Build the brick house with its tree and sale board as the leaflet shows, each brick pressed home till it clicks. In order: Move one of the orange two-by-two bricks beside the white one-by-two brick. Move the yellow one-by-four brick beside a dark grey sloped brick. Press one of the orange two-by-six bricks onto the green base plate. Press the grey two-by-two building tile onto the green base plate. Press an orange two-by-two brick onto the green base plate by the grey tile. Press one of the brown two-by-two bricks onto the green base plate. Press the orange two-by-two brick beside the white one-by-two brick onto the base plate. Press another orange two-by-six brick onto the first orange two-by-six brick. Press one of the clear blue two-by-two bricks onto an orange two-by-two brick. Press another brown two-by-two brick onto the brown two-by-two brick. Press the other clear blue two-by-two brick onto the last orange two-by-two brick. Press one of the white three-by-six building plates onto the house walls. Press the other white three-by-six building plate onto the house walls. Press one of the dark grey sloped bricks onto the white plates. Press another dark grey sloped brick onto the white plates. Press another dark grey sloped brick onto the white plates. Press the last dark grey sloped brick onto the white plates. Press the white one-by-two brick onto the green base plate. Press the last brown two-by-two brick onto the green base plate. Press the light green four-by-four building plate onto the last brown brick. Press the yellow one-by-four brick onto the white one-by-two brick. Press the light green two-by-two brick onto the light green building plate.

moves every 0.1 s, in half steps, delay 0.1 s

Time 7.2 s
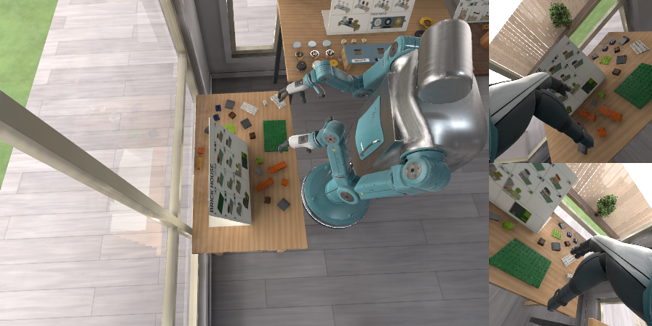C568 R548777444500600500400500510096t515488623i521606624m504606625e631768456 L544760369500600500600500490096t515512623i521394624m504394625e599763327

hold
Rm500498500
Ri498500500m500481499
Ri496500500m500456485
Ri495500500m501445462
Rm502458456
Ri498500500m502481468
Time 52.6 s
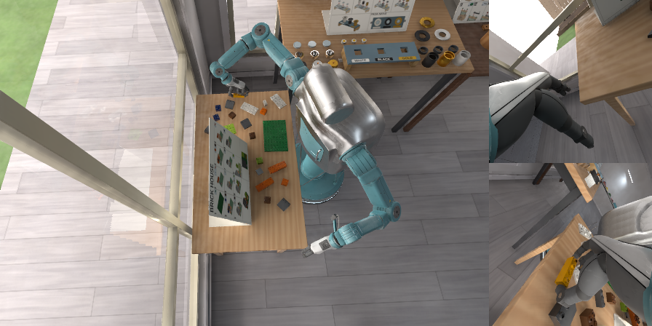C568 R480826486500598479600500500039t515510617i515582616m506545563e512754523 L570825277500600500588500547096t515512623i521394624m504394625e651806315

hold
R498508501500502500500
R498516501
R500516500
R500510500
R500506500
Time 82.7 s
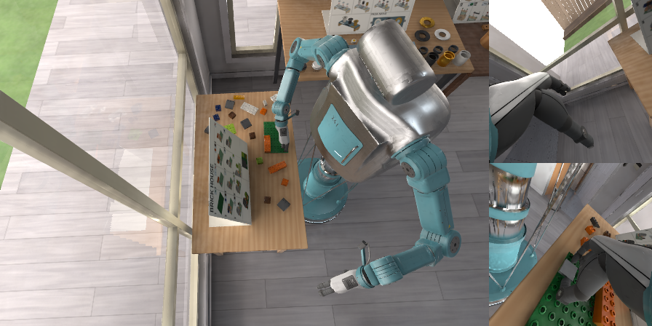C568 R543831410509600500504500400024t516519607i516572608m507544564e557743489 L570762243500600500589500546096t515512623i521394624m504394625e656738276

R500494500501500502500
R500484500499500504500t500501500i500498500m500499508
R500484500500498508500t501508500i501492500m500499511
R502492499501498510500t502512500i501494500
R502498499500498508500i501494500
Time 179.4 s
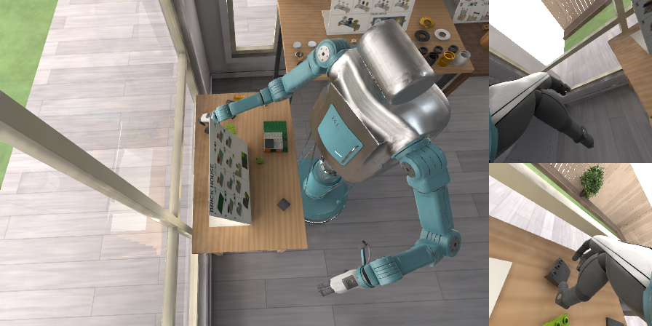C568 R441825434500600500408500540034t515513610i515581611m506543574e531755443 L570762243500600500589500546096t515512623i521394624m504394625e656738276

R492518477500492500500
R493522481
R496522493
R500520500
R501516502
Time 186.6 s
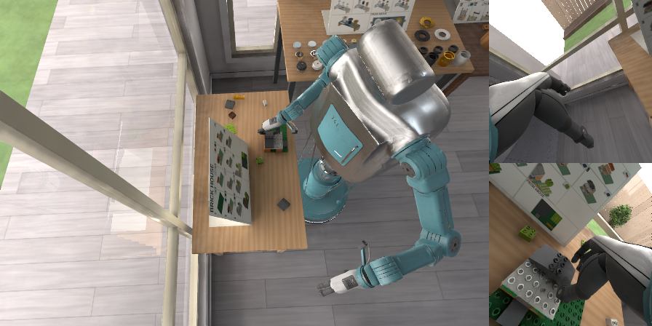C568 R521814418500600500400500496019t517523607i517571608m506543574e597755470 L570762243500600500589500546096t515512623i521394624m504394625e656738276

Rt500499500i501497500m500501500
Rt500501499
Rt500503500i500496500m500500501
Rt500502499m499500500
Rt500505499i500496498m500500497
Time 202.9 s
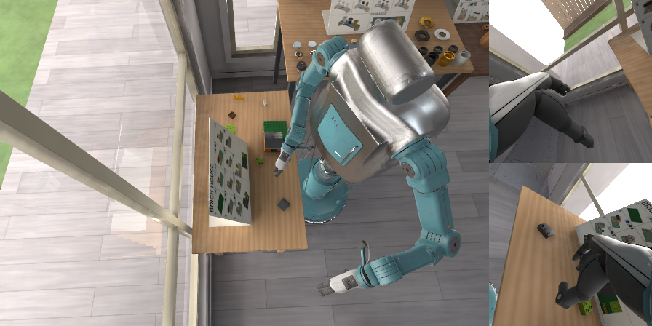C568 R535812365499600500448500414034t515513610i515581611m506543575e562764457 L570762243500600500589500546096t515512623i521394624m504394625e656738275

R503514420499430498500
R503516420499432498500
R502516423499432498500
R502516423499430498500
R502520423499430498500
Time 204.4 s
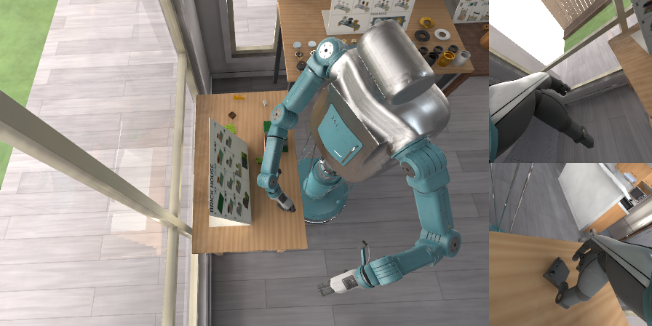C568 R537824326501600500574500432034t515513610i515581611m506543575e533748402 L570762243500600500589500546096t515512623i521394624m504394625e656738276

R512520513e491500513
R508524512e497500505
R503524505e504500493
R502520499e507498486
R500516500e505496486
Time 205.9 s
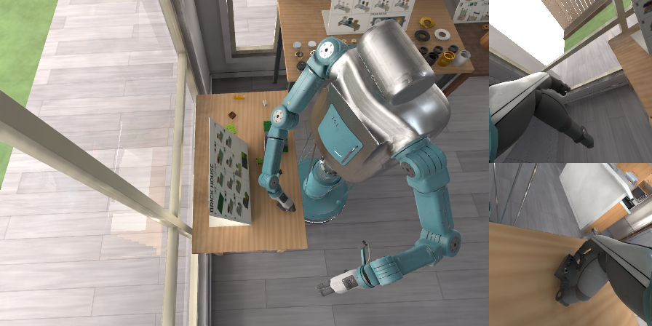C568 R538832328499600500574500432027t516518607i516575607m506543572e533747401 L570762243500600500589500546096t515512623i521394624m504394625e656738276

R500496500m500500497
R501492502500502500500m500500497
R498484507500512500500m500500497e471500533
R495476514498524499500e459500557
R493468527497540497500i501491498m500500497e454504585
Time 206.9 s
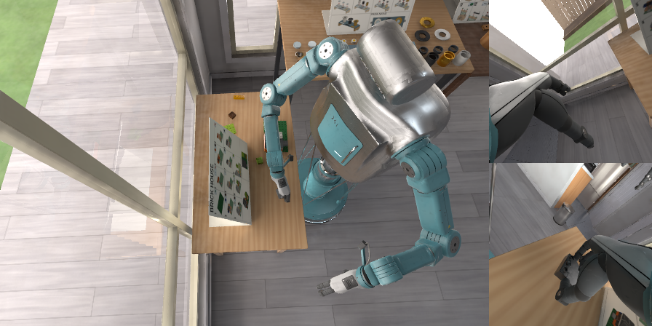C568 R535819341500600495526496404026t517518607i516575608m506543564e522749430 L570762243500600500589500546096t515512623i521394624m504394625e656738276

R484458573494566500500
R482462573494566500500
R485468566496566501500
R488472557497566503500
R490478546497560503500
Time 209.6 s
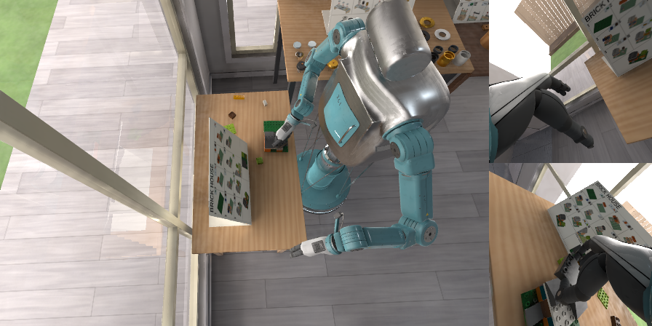C568 R534805400489599492423487437027t517518607i516575608m506544563e578760489 L549762271500600500596500527096t515512623i521394624m504394625e639738285

hold
hold
R500492506500510500500
R499484513499522502500
R501488527499532502500
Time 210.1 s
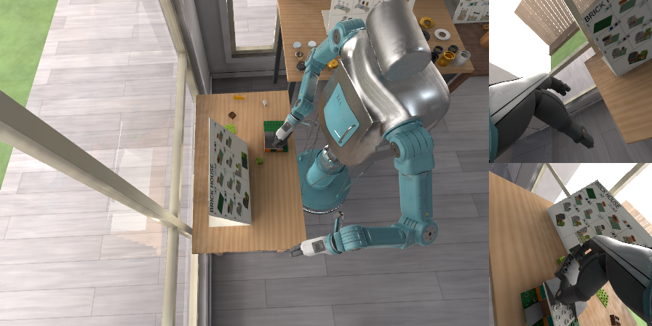C568 R534804400489599493422487439027t517518607i516575608m506544563e578760489 L549762271500600500596500527096t515512623i521394624m504394625e639738285

R501500543499542502500
R500512554499548504500
R499522558499552504500
R501528549499546504500e553502488
R501530535501540504500e539504483
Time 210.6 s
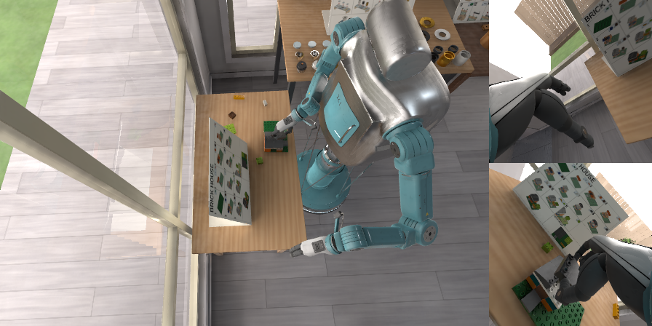C568 R534805412485599496405484473027t517518607i516575608m506544563e593762488 L549762271500600500596500527096t515512623i521394624m504394625e639738285

R501524518501528504500
R500518508501518502500
hold
hold
R500500500
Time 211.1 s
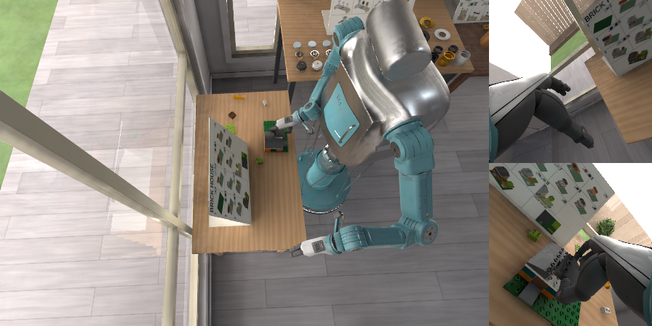C568 R534810417482598500402482495027t517518607i516575608m506544563e599762485 L549762271500600500596500527096t515512623i521394624m504394625e639738285

hold
hold
R501512502499502502500
R501524504497502503500
R501528502
R500524500498500501500
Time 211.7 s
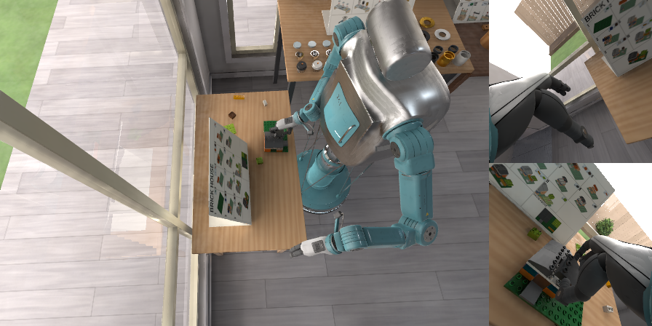C568 R534813417481598498402481496027t517518607i516575608m506544563e600762485 L549762271500600500596500527096t515512623i521394624m504394625e639738285

R498518499
R498512499
R498506499
R499504498
R500504500
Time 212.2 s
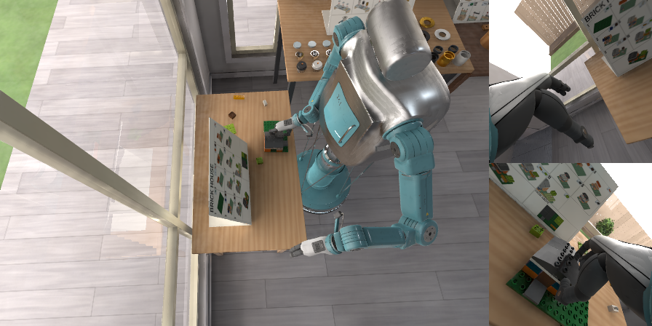C568 R534817417481598498402481496027t517518607i516575608m506544563e600763484 L549762271500600500596500527096t515512623i521394624m504394625e639738285

hold
R500502500
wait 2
Rt500504499i501495499
Rt499500500i500499500
Rt500499500i500501500
R500502500t499498500i500502500
Rt500498501i500502500
hold
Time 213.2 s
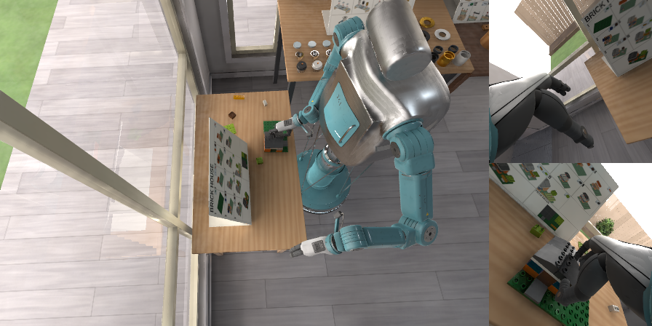C568 R534817417481598498402480496029t517517607i516577607m506544563e600763484 L549762271500600500596500527096t515512623i521394624m504394625e639738285

hold
hold
R500500500t500498502i499504503
R498496501t499498502i498505504
R498492501
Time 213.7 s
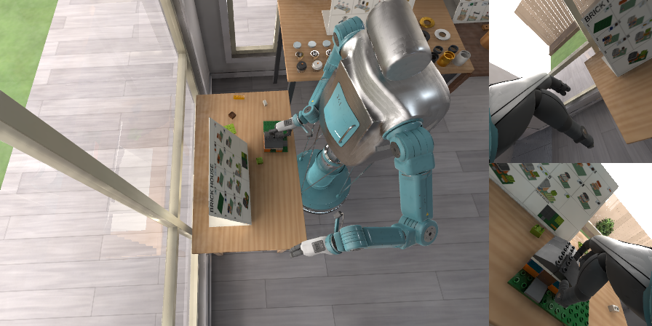C568 R534817417481598498402480496032t516514609i516579609m506544563e600763484 L549762271500600500596500527096t515512623i521394624m504394625e639738285

R494490500i499503502
R494488502499500498500m500500502
R495488505500500492500i500499500m500499506
R498490509502500485500t501505496i502493496m500499511
R499496513503500481500t501511496i502488496
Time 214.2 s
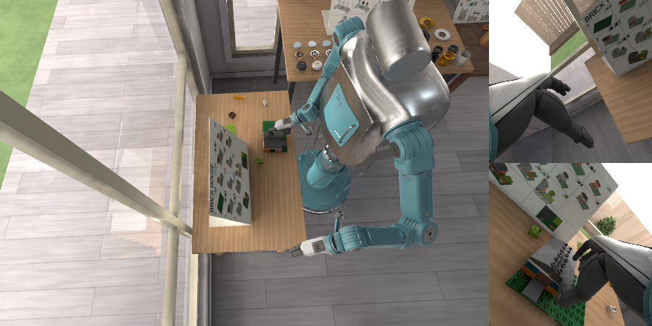C568 R533815418485599498401485496034t516513610i515582611m506543567e599762484 L549762271500600500596500527096t515512623i521394624m504394625e639738285

R499502511503500479500i502488497
R497508505503500481500t500504499i500499499
R498508501503500487500t500502499i500499499m500500499
R500504500500500494500t500499500i500497500m500501500
Rt501500500
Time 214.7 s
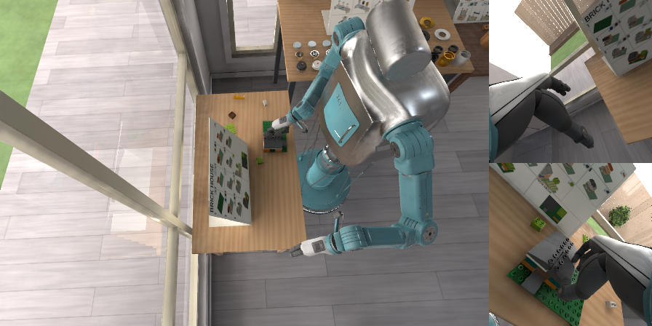C568 R533816419500600500400500496019t516523606i517572607m506543574e595763484 L549762271500600500596500527096t515512623i521394624m504394625e639738285

R500500500t501502500i500499500m500500501
Rt500503499i500498499m500500499
Rt500501500i500499500m500499500
Ri500499500
Rt500501500i500498500
R500498500t500499500i500501500
R500494500t499494501i499507500m500501500
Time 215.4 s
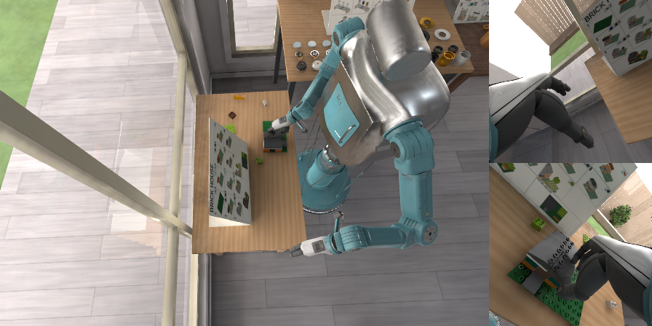C568 R533816419500600500400500496015t517525606i517567607m506543574e595763484 L549762271500600500596500527096t515512623i521394624m504394625e639738285

R502494499499500504500t499491501i499511500
R502496499500498508500t499492501i499509500
R503496497500498515500
R503496497501500518500e514498505
R505496495499500521500
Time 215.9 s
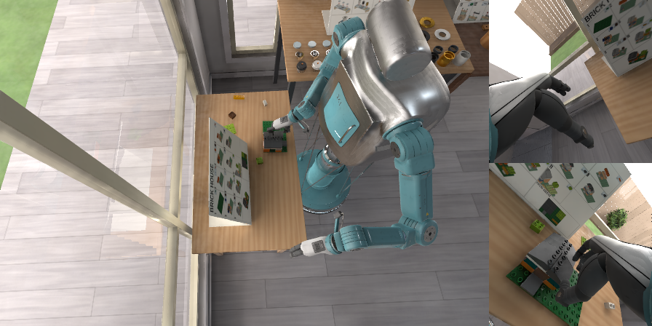C568 R533814419494600500400494495029t516516607i516578607m506544574e597763485 L549762271500600500596500527096t515512623i521394624m504394625e639738285

R507496494500500523500
R507498494499500521500
R506500492500500516500
R505502495501500512500
R501504498500500508500
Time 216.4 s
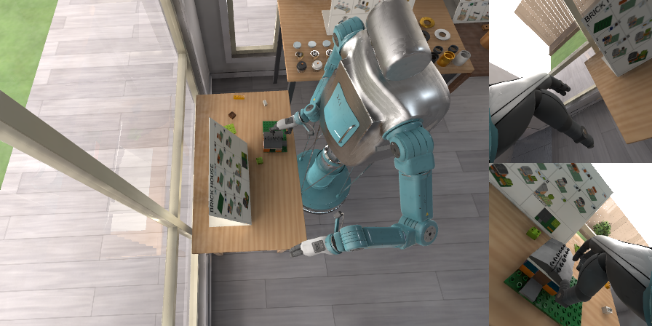C568 R534813418476597500403476495030t516516607i516578607m506544574e601762485 L549762271500600500596500527096t515512623i521394624m504394625e639738285

R500508500499500504500
R500512500
R500514500
R500514500
R498508501
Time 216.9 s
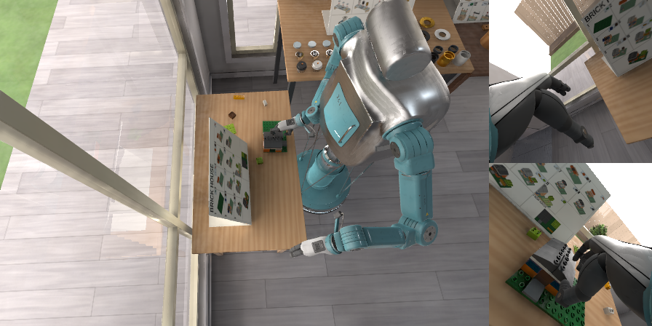C568 R534816417472596500404472495030t516516607i516578607m506544574e602762484 L549762271500600500596500527096t515512623i521394624m504394625e639738285

R494502500
R494500500
R494500500
R494500500
R494500500
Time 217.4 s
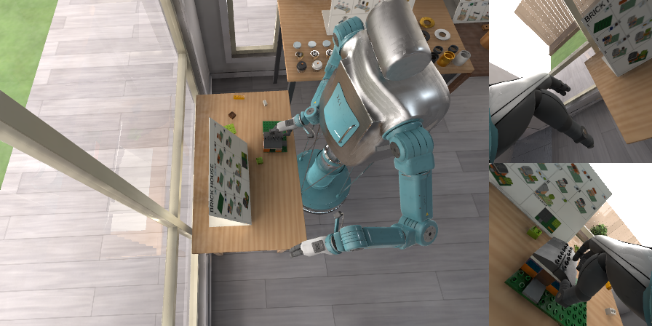C568 R533817417472596500404472495030t516516607i516578607m506544574e602763484 L549762271500600500596500527096t515512623i521394624m504394625e639738285

R494500502
R494500502
hold
hold
R502500499
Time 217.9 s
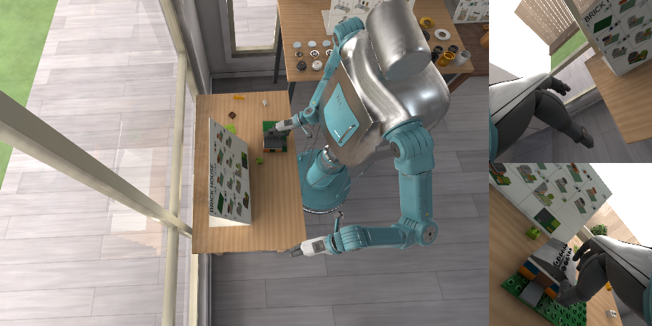C568 R531817417472596500404472495030t516516607i516578607m506544574e601763483 L549762271500600500596500527096t515512623i521394624m504394625e639738285

R504498499
R504488499
R502480501t500502499i500497500
R501484502501500496500t501508499i501492500
R499494502500500492500t501505500i500499500
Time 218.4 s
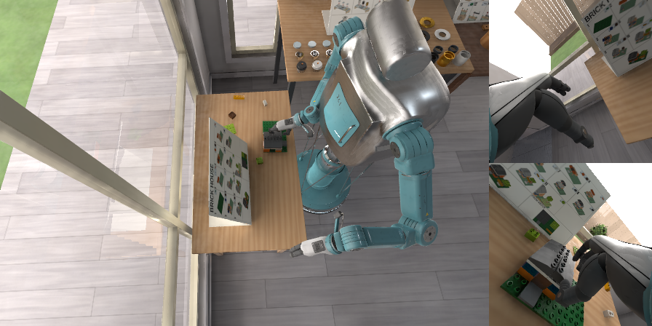C568 R532814417473596500404473495028t516517607i516577607m506544574e601762484 L549762271500600500596500527096t515512623i521394624m504394625e639738285

R497498505500500485500t500503499i500497499m500500499
R496502507501500481500t500502500i500496500m500499500e477500506
R495504505500500477500
R495504505500500477500i500496501m500500501
R497504505499500480500t500503500i500497500
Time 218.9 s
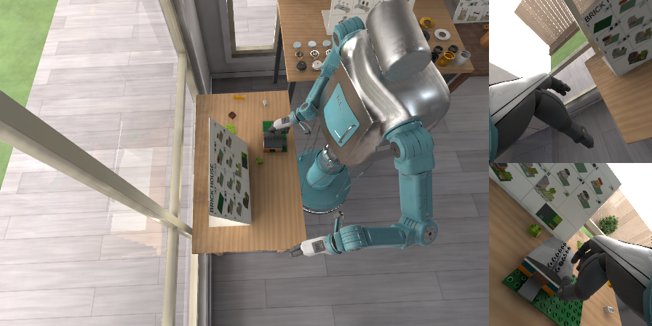C568 R532814419488599500401488495019t516523606i517570607m506543574e597763485 L549762271500600500596500527096t515512623i521394624m504394625e639738285

R497504503500500484500t500500499i500499500
R498504501501500487500t500502499i500497499m500500499
Rt501501500i500499500m500500499
R499502498499500496500t501500500i500499500
R500500500499500498500t501503499i501496499m500500498
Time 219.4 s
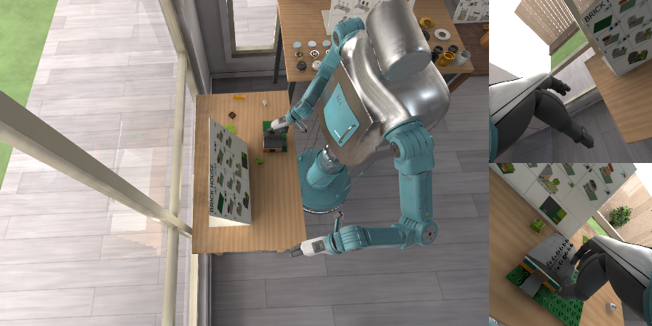C568 R532815419500600500400500495015t517525606i517567607m506543574e594763484 L549762271500600500596500527096t515512623i521394624m504394625e639738285

Rt500501500i500501500m500500501
Rm500500501
hold
hold
hold
R500506500
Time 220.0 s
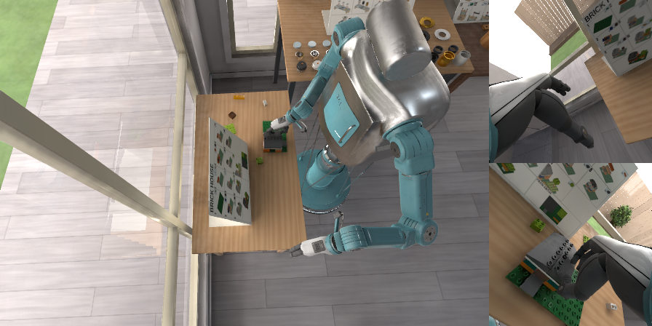C568 R532815419500600500400500495014t517526606i517568607m506543574e594763484 L549762271500600500596500527096t515512623i521394624m504394625e639738285

R500512500
R502518501
R505522503i500500501
R507526502t500500501
R509530504t500501501i500500502
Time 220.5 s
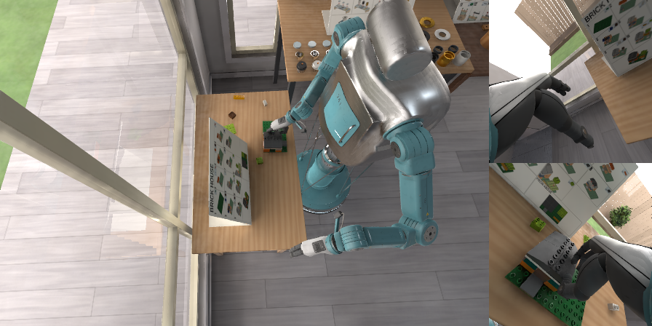C568 R532817419499600499400499495014t517527605i518567606m506543574e594763484 L549762271500600500596500527096t515512623i521394624m504394625e639738285

R509530502t500504500i500497501m500500497
R511532503t501506499i501495500
R511532503m500500497
Ri500496501m500500497
Rt501502502m500500497
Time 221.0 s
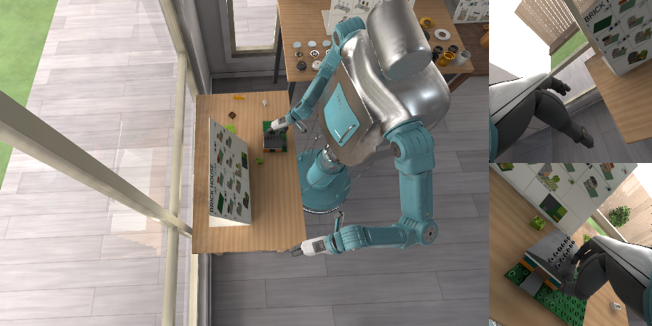C568 R532818420498600498400498496007t516532603i518564603m506543571e595763485 L549762271500600500596500527096t515512623i521394624m504394625e639738285

Rt501499502i500499503m500500497
Rt501497503i499501504m500500497
Rt501496503i499502504m500500497
R510522497t501495504i499503505m500501498
R505506495m500500501
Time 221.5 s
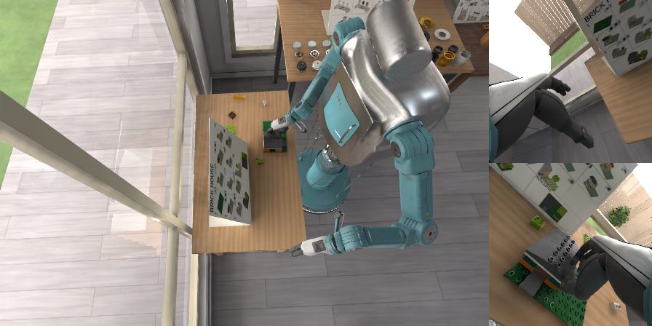C568 R532819420498600498400498496005t516533602i518563603m506544566e595763485 L549762271500600500596500527096t515512623i521394624m504394625e639738285

R500492494
R498486494t500495502i499504503m500500504
R496480501t500495501i499505502m500500506
R495474518502496499500t500495500i500504500m500500506
R490474540500492500500t500501500i500499500e484480548
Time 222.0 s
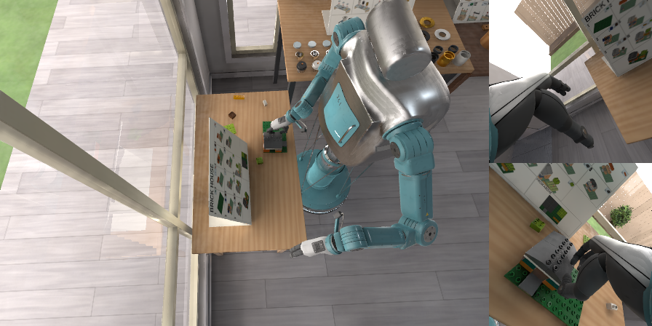C568 R532815420500600500400500495015t517526606i517568608m506544571e594763484 L549762271500600500596500527096t515512623i521394624m504394625e639738285

R481484569500488500500t500502500i500498500m500500502e480464578
R475494594500486500500e478446597
R470504614500484500500e477428608
R469510622500482500500e473414609
R467518625500480500500
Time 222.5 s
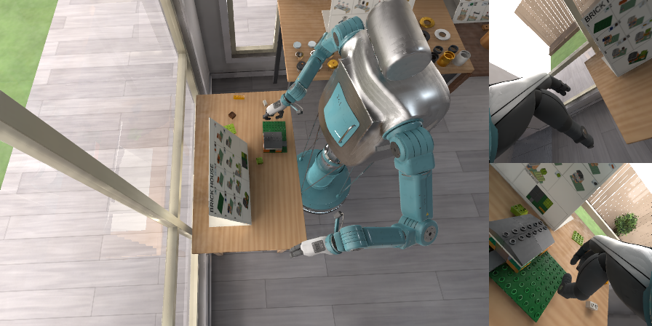C568 R526813442500600500402500482013t517527606i517567608m506543574e589752505 L549762271500600500596500527096t515512623i521394624m504394625e639738285

R469524622500482500500
R470528618500482500500
R473532607500482500500
R477532585500484500500
R483530560500488500500
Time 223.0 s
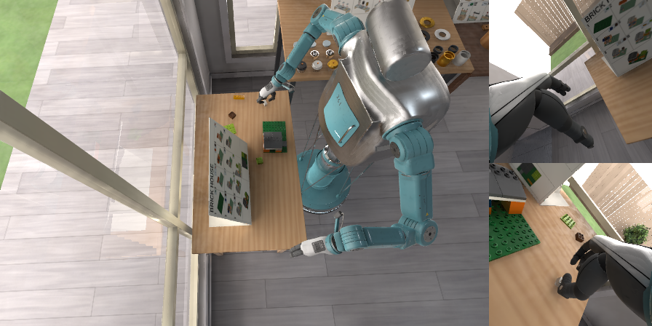C568 R518820473500600500406500466013t517527606i517567608m506543574e582730523 L549762271500600500596500527096t515512623i521394624m504394625e639738285

R490524534500492500500
R496518516
R499510504500498500500
hold
hold
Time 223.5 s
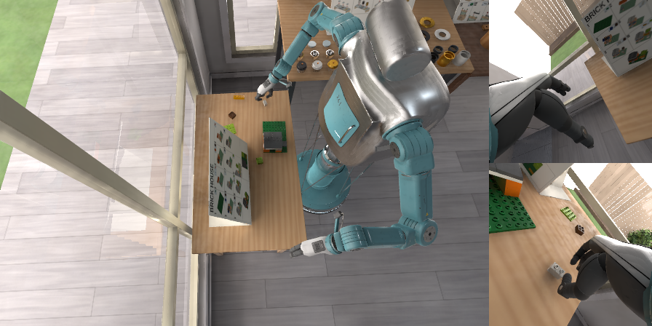C568 R516824479500600500408500461013t517527606i517567608m506543574e579728524 L549762271500600500596500527096t515512623i521394624m504394625e639738285

R506510490
R511518480
R510520485
R505518495
R500518500
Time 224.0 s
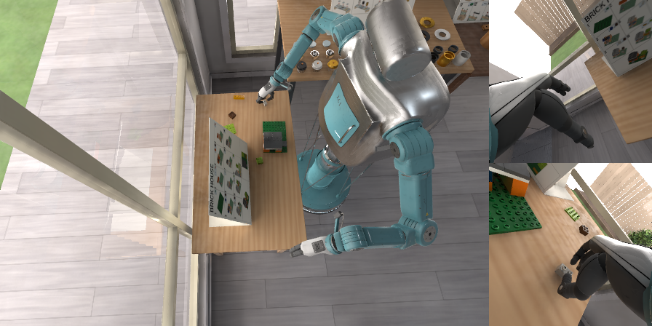C568 R518828477500600500408500461013t517527606i517567608m506543574e581731523 L549762271500600500596500527096t515512623i521394624m504394625e639738285

R500516500
R500512500
R500508500
hold
hold
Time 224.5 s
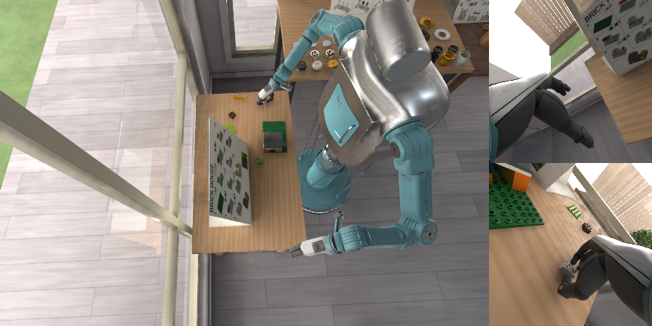C568 R518831476500600500408500461013t517527606i517567608m506543574e581734521 L549762271500600500596500527096t515512623i521394624m504394625e639738285

Rt500501500i500497500
Rt501504500i501495500
Ri501495500
Rt500504500i500495500
Ri500495500
Rt500502500i501495500
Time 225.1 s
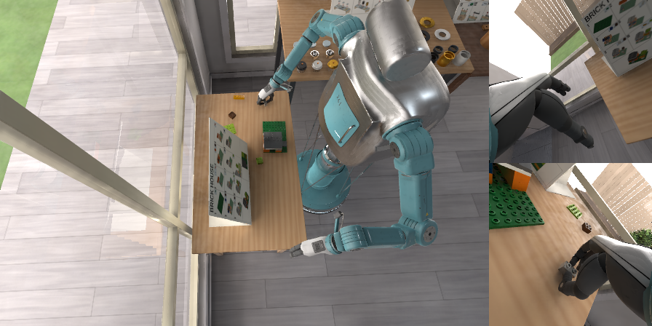C568 R518831477500600500408500461006t518531606i518561608m506543574e581734521 L549762271500600500596500527096t515512623i521394624m504394625e639738285

Rt500499499i500498499
Rt501504497i501495496m500500498
Rt501509495i502491494m500500497
Rt501511495i502490495m500500497
Rt501512495i502488494m500500497
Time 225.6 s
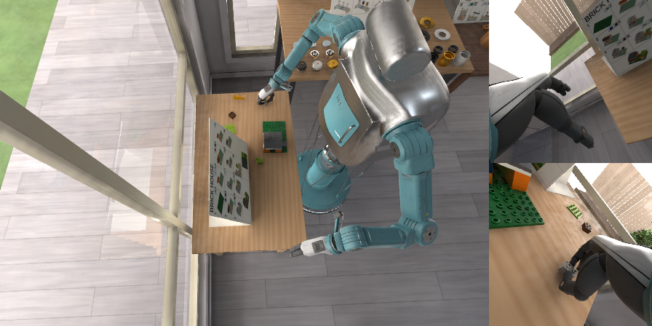C568 R518831477500600500408500461004t518532606i519559607m506544572e581734521 L549762271500600500596500527096t515512623i521394624m504394625e639738285

R499496498m500500497
R503490495m500500497
R510482483500504500500m500500497
R520474468500510500500
R531474446500514500500m500500497e535516491
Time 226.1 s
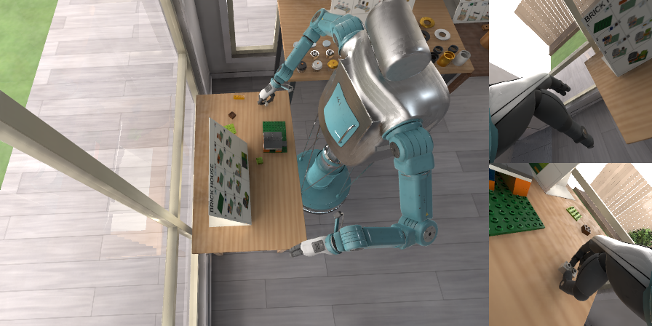C568 R519828474500600500407500463003t518533607i518559608m507544567e582734521 L549762271500600500596500527096t515512623i521394624m504394625e639738285

R541476429500518500500
R550482416500520500500m500500497
R555488411500522500500
R553494411500522500500
R550500416500522500500m500501499e557558427
